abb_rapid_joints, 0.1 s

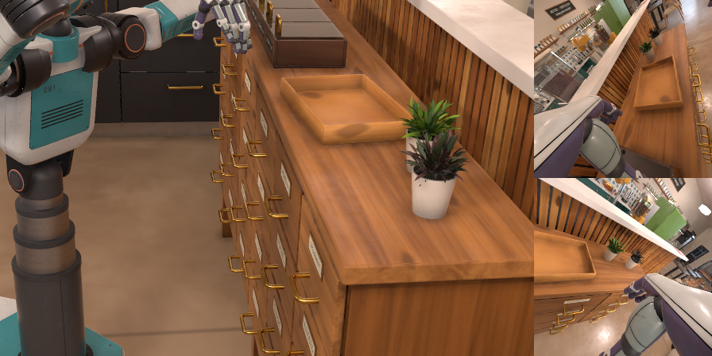R joints 135 15 -80 95 -90 100 -100, 480 62 1154, 0 0 -100, 100 0 0, 93, tips 15 -10 122, 21 103 119, 4 105 123, -13 105 119, -28 101 98. L joints 16 92 55 96 95 -115 9, 336 507 1180, 0 0 -100, -100 0 0, 93, tips 15 10 122, 21 -103 119, 4 -105 123, -13 -106 119, -28 -102 98. Torso joints 256. Camera 1419 -1093 1572, -52 74 -42, 80 60 4
T_ROB_R: MoveAbsJ [135.0,14.8,-79.7,95.2,-90.4,100.0,-99.8], vmax, fine, tool0;
T_ROB_R: g_MoveTo 93.1;
T_ROB_R: Set_thumb [14.8,-9.7,122.0];
T_ROB_R: Set_index [21.3,103.4,119.1];
T_ROB_R: Set_middle [3.9,105.1,122.9];
T_ROB_R: Set_ring [-12.6,105.4,119.5];
T_ROB_R: Set_little [-28.4,101.5,98.4];
T_ROB_L: MoveAbsJ [16.2,92.3,55.1,96.5,95.2,-114.5,9.2], vmax, fine, tool0;
T_ROB_L: g_MoveTo 93.1;
T_ROB_L: Set_thumb [15.0,9.8,122.0];
T_ROB_L: Set_index [21.3,-103.4,119.1];
T_ROB_L: Set_middle [4.0,-104.9,122.9];
T_ROB_L: Set_ring [-12.6,-105.6,119.4];
T_ROB_L: Set_little [-28.4,-101.5,98.4];
Set_torso [256.2];

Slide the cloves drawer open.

T_ROB_R: MoveAbsJ [135.8,14.7,-78.2,95.5,-90.6,101.4,-99.4], vmax, fine, tool0;
T_ROB_L: MoveAbsJ [17.3,95.7,55.8,93.2,97.0,-115.1,8.7], vmax, fine, tool0;
Set_torso [236.3];
